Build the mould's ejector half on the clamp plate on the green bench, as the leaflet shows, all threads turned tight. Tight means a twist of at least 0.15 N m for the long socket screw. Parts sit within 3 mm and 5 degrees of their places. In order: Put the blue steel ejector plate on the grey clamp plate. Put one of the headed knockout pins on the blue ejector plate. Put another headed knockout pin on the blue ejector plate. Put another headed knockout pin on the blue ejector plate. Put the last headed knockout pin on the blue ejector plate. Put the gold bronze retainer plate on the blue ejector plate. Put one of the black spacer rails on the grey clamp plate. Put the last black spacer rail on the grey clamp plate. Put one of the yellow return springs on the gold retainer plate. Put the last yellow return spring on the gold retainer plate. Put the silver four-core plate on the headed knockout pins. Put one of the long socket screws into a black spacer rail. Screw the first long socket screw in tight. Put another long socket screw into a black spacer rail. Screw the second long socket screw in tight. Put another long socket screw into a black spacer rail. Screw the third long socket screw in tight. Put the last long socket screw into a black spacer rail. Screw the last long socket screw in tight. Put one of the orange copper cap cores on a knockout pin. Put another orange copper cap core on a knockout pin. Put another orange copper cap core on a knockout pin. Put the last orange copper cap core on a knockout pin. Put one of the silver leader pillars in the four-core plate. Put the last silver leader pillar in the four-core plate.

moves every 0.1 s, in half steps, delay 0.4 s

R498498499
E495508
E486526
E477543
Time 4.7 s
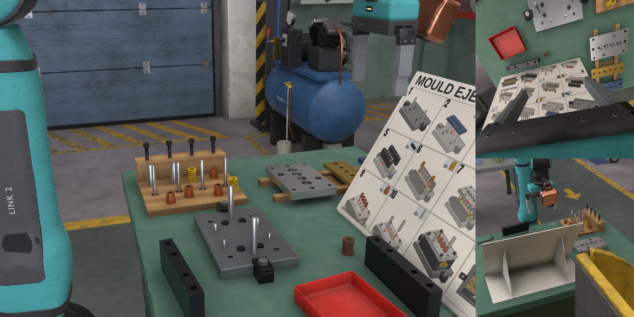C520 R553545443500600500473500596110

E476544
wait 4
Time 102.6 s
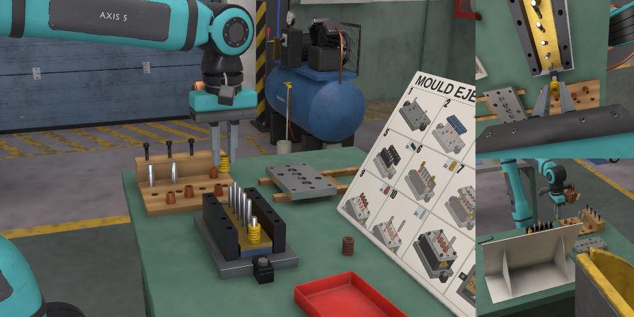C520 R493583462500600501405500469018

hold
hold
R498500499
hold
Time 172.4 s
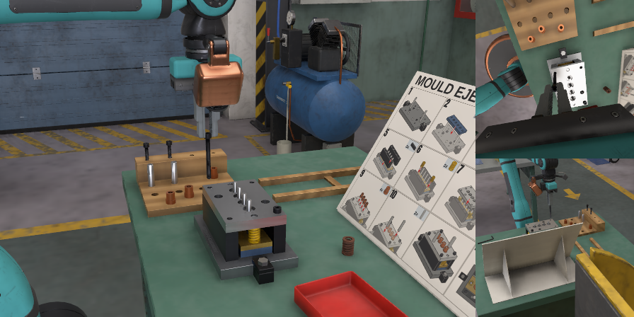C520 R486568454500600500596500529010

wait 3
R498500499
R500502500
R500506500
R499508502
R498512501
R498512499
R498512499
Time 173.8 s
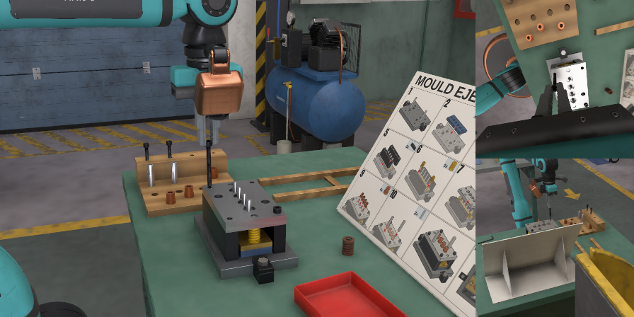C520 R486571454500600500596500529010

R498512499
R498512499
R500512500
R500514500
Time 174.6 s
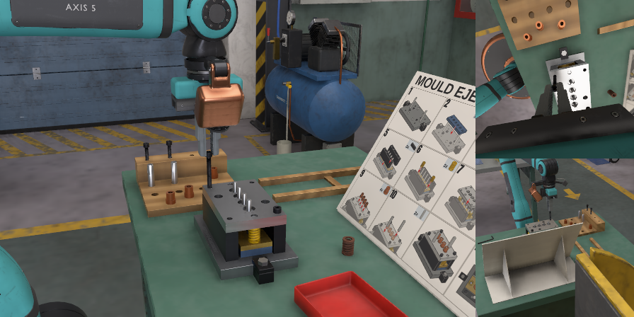C520 R486576453500600500596500529010

R500512500
R500512500
R498512499
R498512499
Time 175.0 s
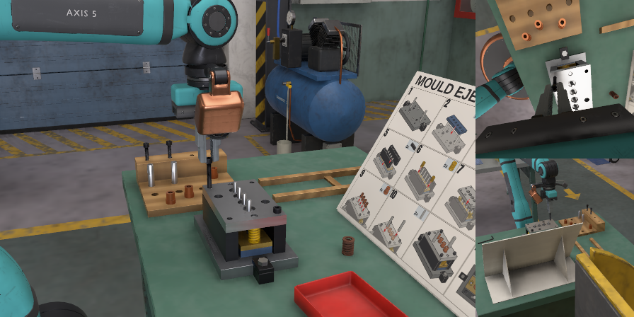C520 R486578453500600500596500529010

R498512501
R499512502
R500512500
R500512500
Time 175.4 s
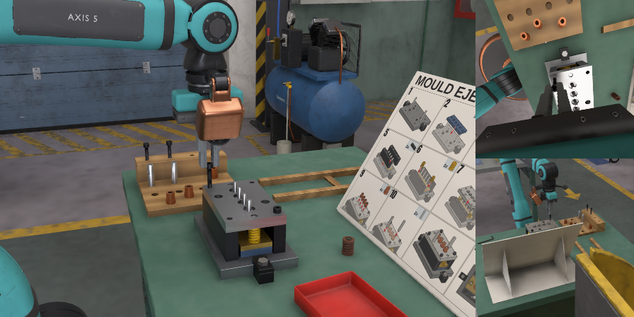C520 R486581453500600500596500529010

R498512499
R498514499
R498514499
R500512500
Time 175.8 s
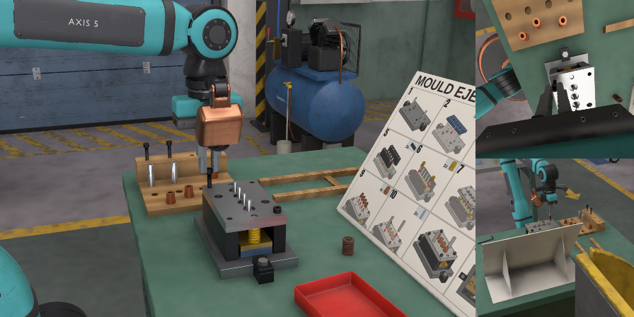C520 R486583454500600500596500529010

R500512500
R500512500
R498512499
hold
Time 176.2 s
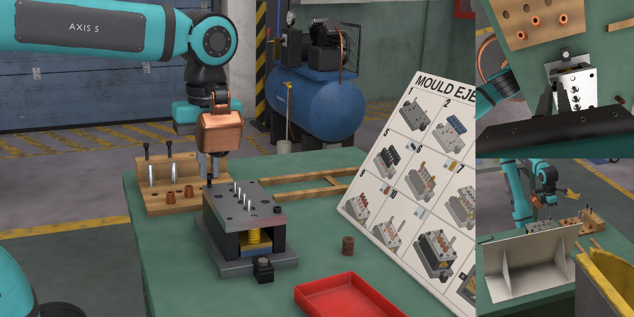C520 R486586453500600500596500529010

hold
R500502500499542502500
R500502500500586500500
R500502500500618500500
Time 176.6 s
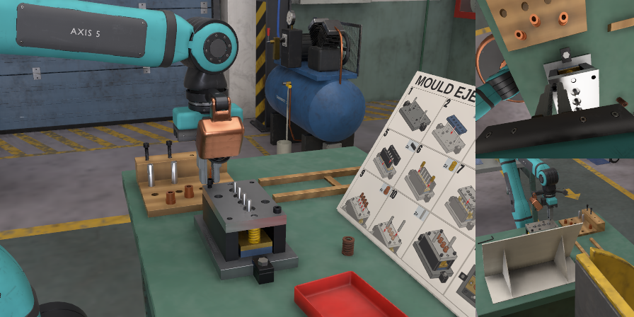C520 R486588453500600500596500529010

R498502500500626500500
R498502500498626500500
R498502501498620501500
R498502501500584500500
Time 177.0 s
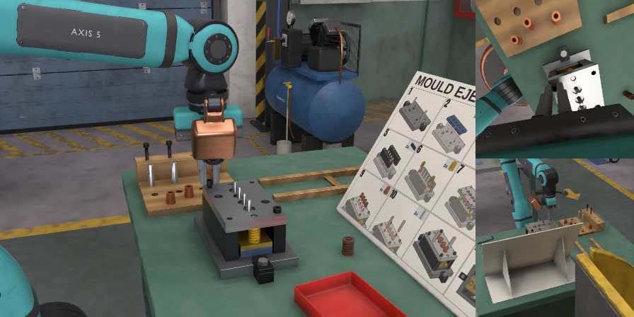C520 R486588453500600500599500517010

R498502501500544500500
hold
hold
hold
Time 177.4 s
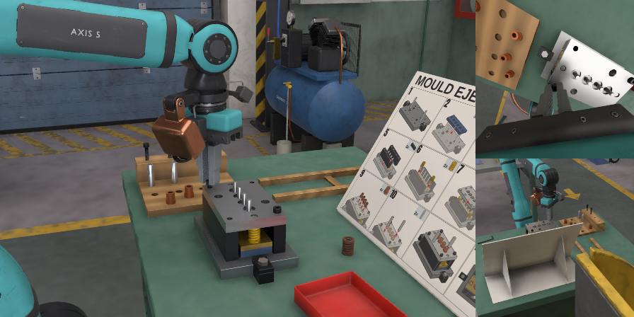C520 R486588453500600500578500438010

R500498500
hold
hold
hold
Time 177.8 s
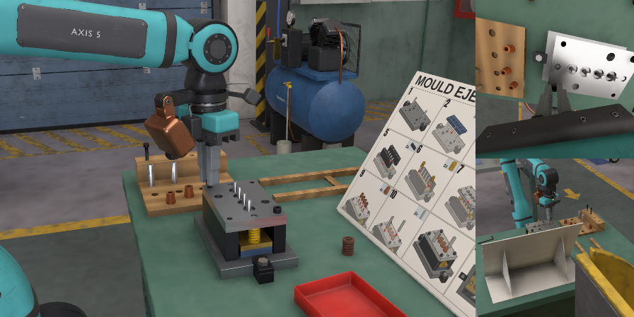C520 R486588453500600500565500424010

R499500502500458500510
R499502502502416501500
R499502501501380501500
R499500498501370502500
R499498498500366500500
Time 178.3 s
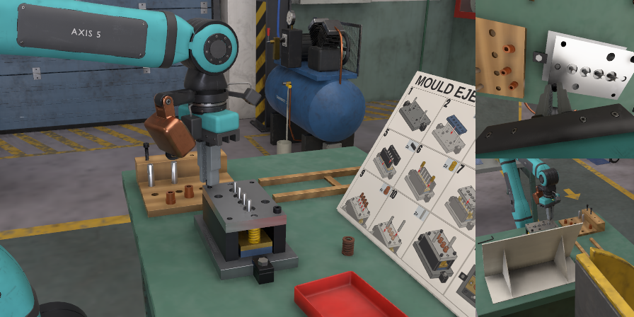C520 R486588453500600500565500424010

R498498499500364500500
R498498500500364500500
R498498500502364500500
R500498500503364499500
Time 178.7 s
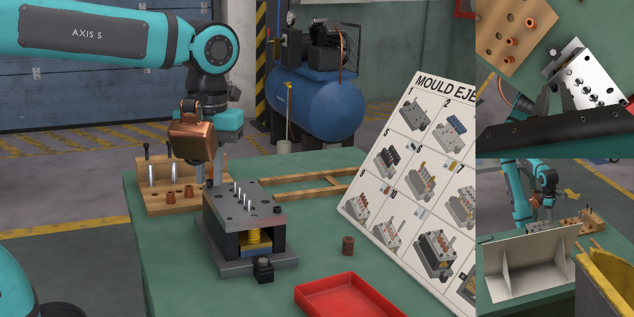C520 R486589454499600500597501475020

R500498500503364499500
R500500500501364499500
R500500500500364500500
R498498501500364500500
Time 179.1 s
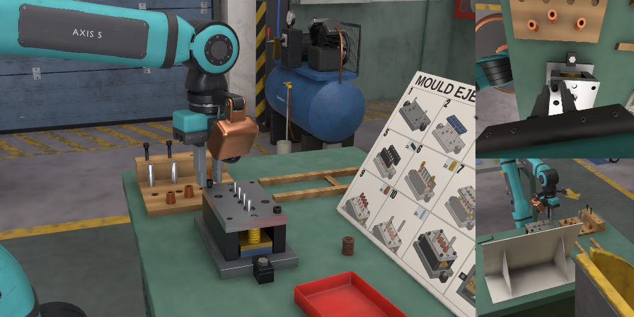C520 R486589454499600500578501563020

R498498500500364500500
R498498500502364500500
R498498499502364501500
R498498499502364501500
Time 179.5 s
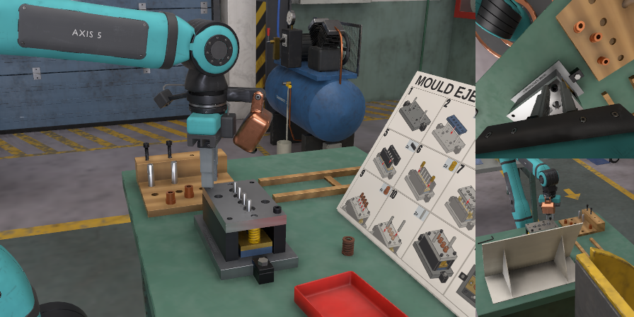C520 R486589454499600500506500600020

R500498500502364501500
R500498500500364500500
R500498500500364500500
R499498498500364500500
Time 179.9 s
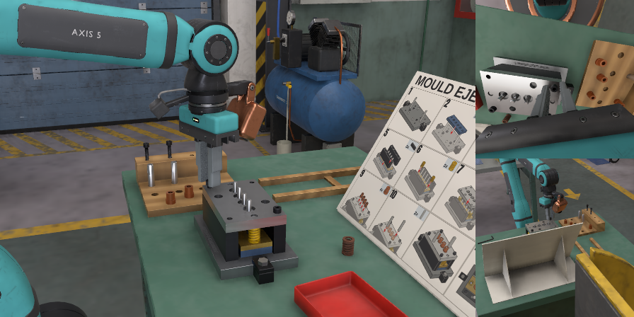C520 R486589454500600500437500578020

R500498500502364502500
R500498500502364502500
R500498500502364501500
R498498499500364500500
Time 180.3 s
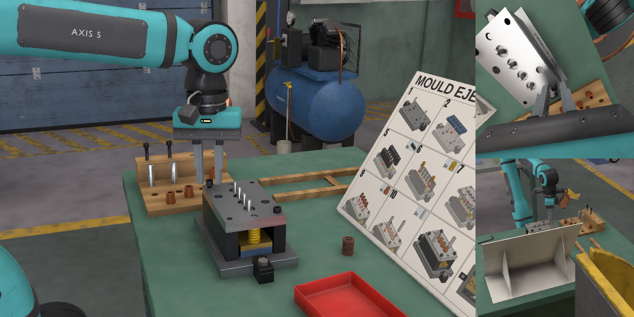C520 R486588454500600500400500506020

R497498500500364500500
R498500501500364500500
R500500500500370500500
R500500500500438500500
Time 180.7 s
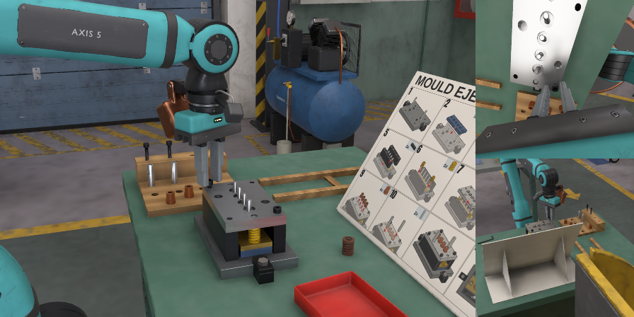C520 R486588454500600500436500423020

R500498500500528500479
R498498500500600500500
R498498500498630500500
R498498500498636500500
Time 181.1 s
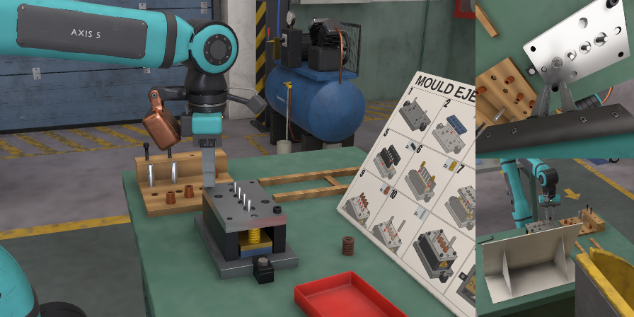C520 R486588454500600500503500400020

R498498501500638500500
R498498501500638500500
R499498501500636500500
R499498502500636500500
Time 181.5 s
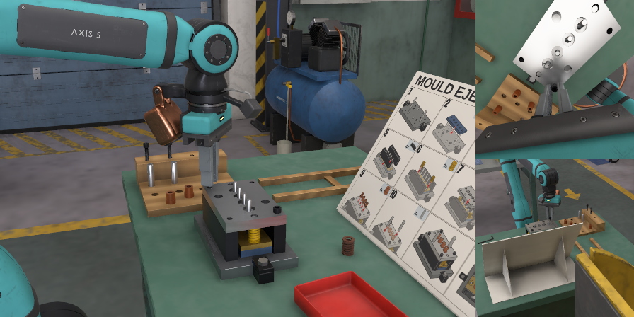C520 R486588453500600500459499409012

R499498502501636498500
R500498502500636498500
R498498500500636498500
R498498500500636498500
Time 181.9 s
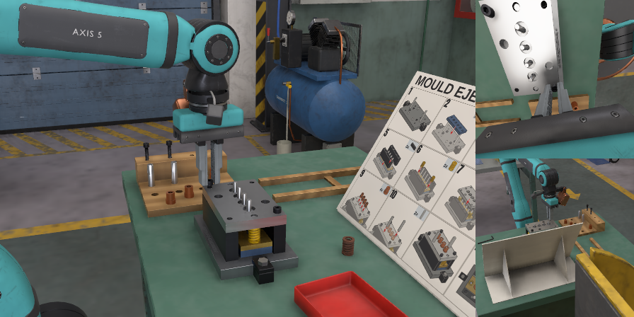C520 R486589453499600500405499470012

R498498501499636498500
R498498501497636500500
R499498501499636499500
R499498502498636499500
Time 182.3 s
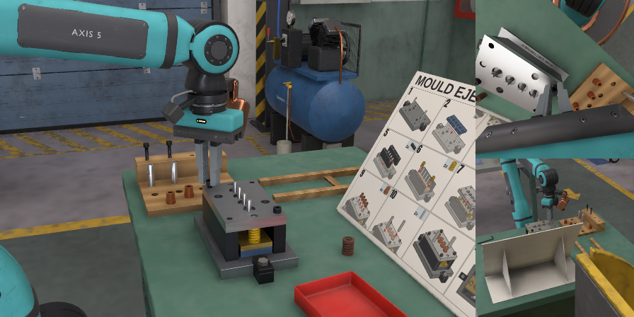C520 R486589453499600500414499551012

R500498500500636500500
R500498500500636500500
R500498500498636500500
R498498501497636499500
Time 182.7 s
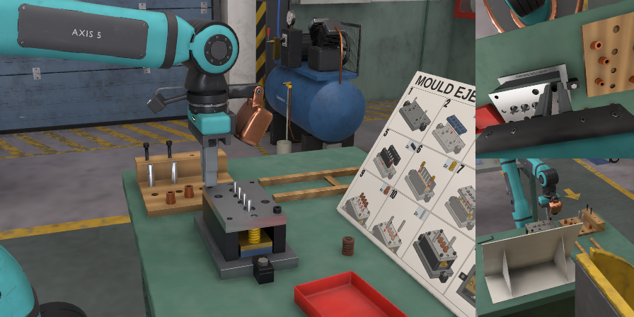C520 R486589453499600500480500598012

R498498501497636499500
R499498501499636499500
R500500500500636500500
R500500500500636500500
